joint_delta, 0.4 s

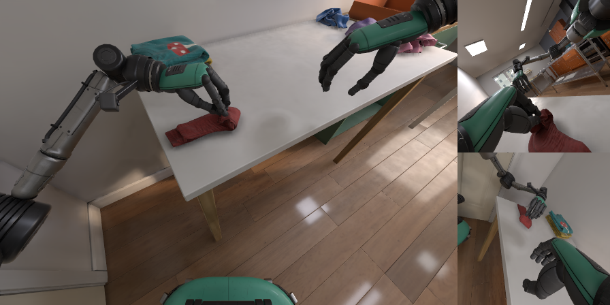R joints 108 63 -70 87 123 -82 -54, 577 -250 883, 1 10 -99, 18 98 10, 43, tips 15 18 124, 21 76 126, 4 76 126, -13 77 122, -28 79 109. L joints 65 34 -33 96 116 -70 -56, 541 15 848, -5 -64 -77, 5 76 -64, 0, tips 14 -40 125, 22 -50 126, 2 -49 125, -12 -47 122, -28 -49 109. Torso joints 81. Base. Head 0 32. Camera 245 0 1087, 59 0 -80, 0 -100 0

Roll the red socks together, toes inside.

R500500500500500500500501t500500500i500500500r500500500l500500500 L432530537542506552487501t505464480i496522489m503510494l500500500 B500500500
